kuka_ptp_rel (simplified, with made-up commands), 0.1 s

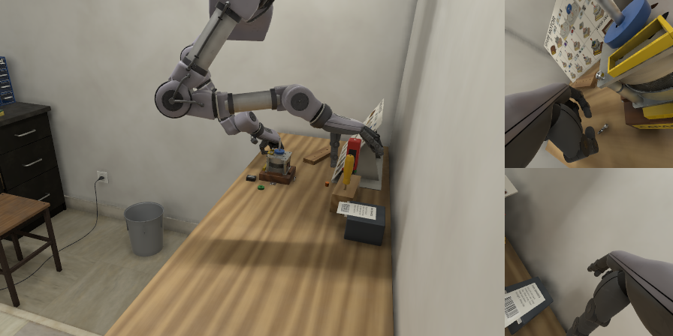R joints -40 8 138 0 -40 0, 323 -291 287, 35 -8 -93, 93 13 34, 96, tips 15 -12 123, 26 105 124, 5 106 125, -16 106 122, -40 102 103. L joints -50 1 85 -102 -28 106, 109 300 46, 3 35 -94, -94 -30 -14, 6, tips 16 -31 108, 22 -62 109, 5 -44 74, -11 -40 66, -27 -38 60. Torso joints 698. Base. Camera 88 -1221 658, -4 91 -41, 100 5 3

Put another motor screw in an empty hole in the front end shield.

R: PTP_REL {A1 -0.01, A2 -0.06, A3 0.02, A4 0.02, A5 -0.02, A6 -0.07}
L: PTP_REL {A1 -0.02, A2 0.04, A3 -0.08, A4 -0.13, A5 -0.02, A6 0.18}
L: GRIP(5.9)
